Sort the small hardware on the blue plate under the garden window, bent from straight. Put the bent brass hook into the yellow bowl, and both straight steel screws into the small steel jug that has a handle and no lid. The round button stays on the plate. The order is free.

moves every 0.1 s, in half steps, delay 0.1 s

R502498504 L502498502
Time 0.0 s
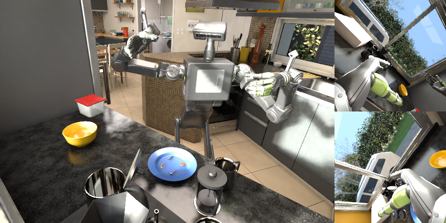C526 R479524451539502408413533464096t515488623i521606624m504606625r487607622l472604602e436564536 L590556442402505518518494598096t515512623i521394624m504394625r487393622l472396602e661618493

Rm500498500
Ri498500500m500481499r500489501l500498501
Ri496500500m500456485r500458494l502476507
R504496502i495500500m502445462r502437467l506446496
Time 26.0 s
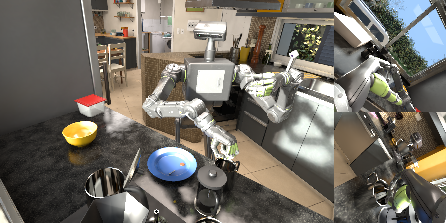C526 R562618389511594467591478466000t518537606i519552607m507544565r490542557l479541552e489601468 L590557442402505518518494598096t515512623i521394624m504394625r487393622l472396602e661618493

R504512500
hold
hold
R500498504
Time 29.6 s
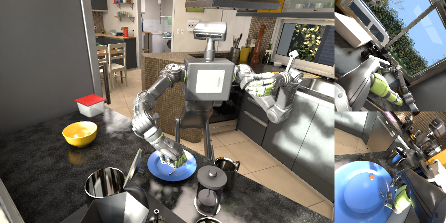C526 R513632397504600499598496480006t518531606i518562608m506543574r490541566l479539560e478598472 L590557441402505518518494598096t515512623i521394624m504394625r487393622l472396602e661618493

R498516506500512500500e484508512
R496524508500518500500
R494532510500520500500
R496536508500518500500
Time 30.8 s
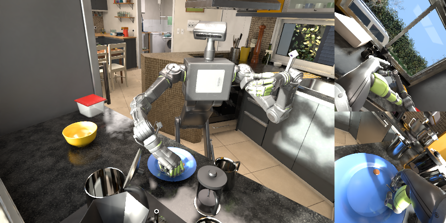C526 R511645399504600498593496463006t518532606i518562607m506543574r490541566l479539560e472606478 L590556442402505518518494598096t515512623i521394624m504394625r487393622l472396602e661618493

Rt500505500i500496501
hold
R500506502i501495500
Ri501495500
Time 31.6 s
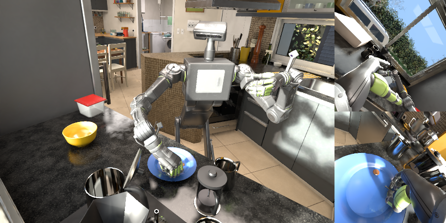C526 R512645398504600498593496463000t518537606i519554608m506543574r490541566l479539560e472606478 L590556442402505518518494598096t515512623i521394624m504394625r487393622l472396602e661618493

Rt500502498i500498498m500500497r500500497l500500497
hold
R498504504t500503499i500498499m500500497
Ri500498500m500500497r499500497l501500498
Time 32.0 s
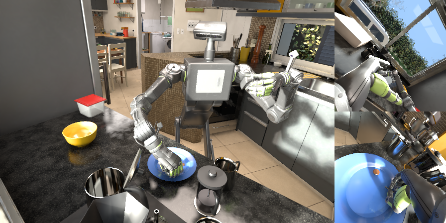C526 R512645398504600498593496463000t517537605i519553606m506544571r491541563l479539557e472606478 L590557442402505518518494598096t515512623i521394624m504394625r487393622l472396602e661618493

Rm500500497l501501498
Rm500500497r500500497l501501498
Rm500500497r500501497l500500498
R498502504
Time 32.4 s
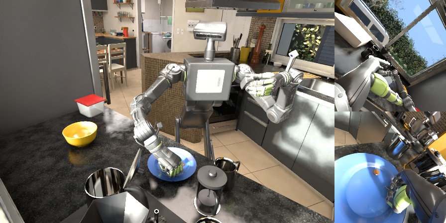C526 R512645398504600498593496463000t517537605i519552606m506544568r490541560l479540555e472606478 L590556442402505518518494598096t515512623i521394624m504394625r487393622l472396602e661618493

R498494504m500501497l500501498
R498484504
R500476502t501503500i501497499r500501499l500501499
R502472502
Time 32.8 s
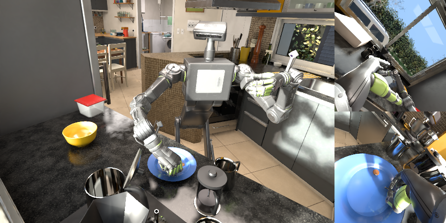C526 R511644399503600499593496463000t517537605i519552607m506545564r490542558l479541553e472605478 L590557441402505518518494598096t515512623i521394624m504394625r487393622l472396602e661618493

R502468504
R502462502t500504498
R500458502i500497498
R502458502
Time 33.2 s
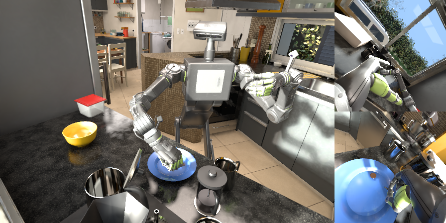C526 R511637399503600499593496463000t518538606i520552607m506545564r490542558l478541552e471603477 L590556442402505518518494598096t515512623i521394624m504394625r487393622l472396602e661618493

R502472502
hold
hold
hold
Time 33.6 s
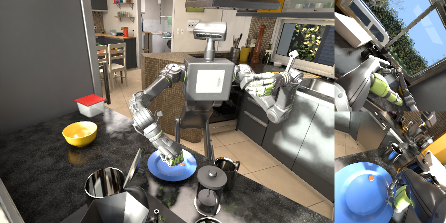C526 R511632399503600499593496463000t518538606i519552607m506545564r490542558l478541552e471601477 L590557442402505518518494598096t515512623i521394624m504394625r487393622l472396602e661618493

R506488502
R514476502498500500500
R528460498496500500500
R542446496496500500500
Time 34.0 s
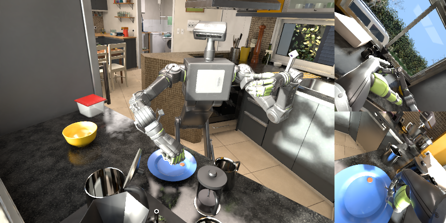C526 R513629398504600498593496463000t518538606i519552607m506545564r490542558l478541552e471600476 L590557441402505518518494598096t515512623i521394624m504394625r487393622l472396602e661618493

R558434494492500498500
R572434492488500498500
R584444490484500496500e528484480
R592460490482500496500
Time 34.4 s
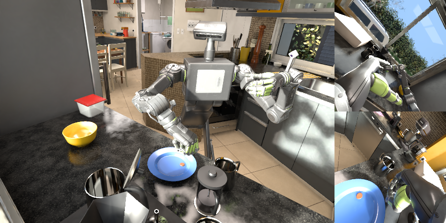C526 R527616396505599491593492463000t518538606i519552607m506545564r490542558l478541552e476596472 L590557442402505518518494598096t515512623i521394624m504394625r487393622l472396602e661618493

R596478490480502494500
R596490490478502494500
R590504490480500494500
R582512492480500494500
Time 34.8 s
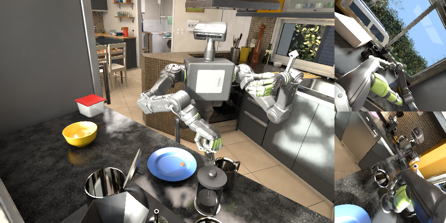C526 R548612392508597476592483464000t518538606i519552607m506545564r490542558l478541552e483597469 L590557442402505518518494598096t515512623i521394624m504394625r487393622l472396602e661618493

R564526494484500496500
R546534496488500496500
R528532498
R514522500496500498500
